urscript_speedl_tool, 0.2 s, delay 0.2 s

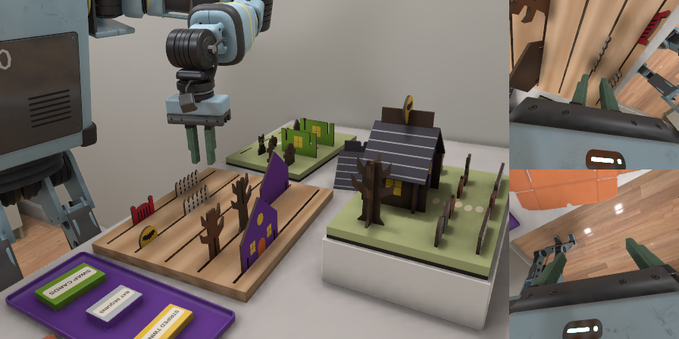R -647 178 352, 0 100 0, -67 0 -74, 110. L -117 324 823, 0 100 1, -96 0 29, 22. Base. Camera 1235, -2 40 92, 100 5 0

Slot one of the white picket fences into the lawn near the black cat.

speedl(in_tool([0.000, 0.000, 0.000, 0.00, 0.00, 0.00]), a=5) # right
rq_move(0) # right
speedl(in_tool([0.026, -0.001, 0.078, 0.02, 0.02, 0.16]), a=5) # left
rq_move(205) # left
set_base([0.000, 0.000, 0.00])
